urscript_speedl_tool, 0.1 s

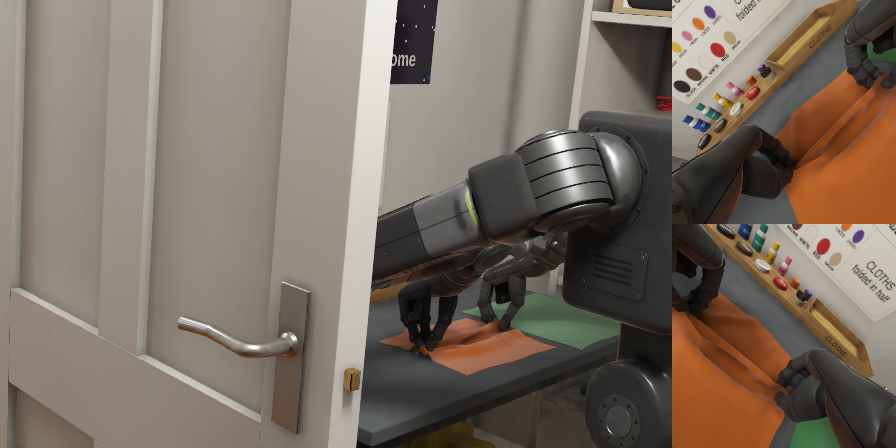R 327 518 1782, -1 100 0, -82 -1 57, 0, tips 16 43 123, 24 60 124, 5 55 125, -10 43 56, -22 42 51. L 191 518 1640, 0 100 1, 61 1 -79, 0, tips 15 -43 122, 23 -55 125, 6 -54 124, -10 -43 56, -22 -42 51. Base. Camera 537, 2 20 98, 100 -8 0

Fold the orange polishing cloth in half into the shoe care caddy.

speedl(in_tool([-0.005, 0.008, -0.053, -0.05, 0.01, 0.00]), a=5) # right
rq_move(255) # right
set_thumb([0.000, 0.000, 0.000]) # right
set_index([0.000, 0.000, 0.000]) # right
set_middle([0.000, 0.000, 0.000]) # right
set_ring([0.000, 0.000, 0.000]) # right
set_little([0.000, 0.000, 0.000]) # right
speedl(in_tool([-0.004, -0.006, -0.051, 0.05, -0.02, 0.00]), a=5) # left
rq_move(255) # left
set_thumb([0.000, 0.000, 0.000]) # left
set_index([0.000, 0.000, 0.000]) # left
set_middle([0.000, 0.000, 0.000]) # left
set_ring([0.000, 0.000, 0.000]) # left
set_little([0.000, 0.000, 0.000]) # left
set_base([0.000, 0.000, 0.00])
